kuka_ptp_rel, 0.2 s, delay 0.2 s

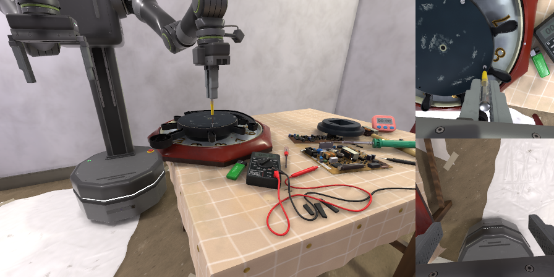R joints 55 -18 62 -6 -115 24, 599 26 782, 0 0 -100, 0 -100 0, 110. L joints 50 25 49 22 -101 -87, 659 381 722, 0 0 -100, 99 13 0, 10. Torso joints 576. Camera 1150 207 795, -89 28 -36, 32 95 -3

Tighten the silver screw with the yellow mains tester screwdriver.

L: PTP_REL {A1 -0.19, A2 -0.07, A3 0.41, A4 -0.28, A5 0.03, A6 -22.29}
L: GRIP(1.3)
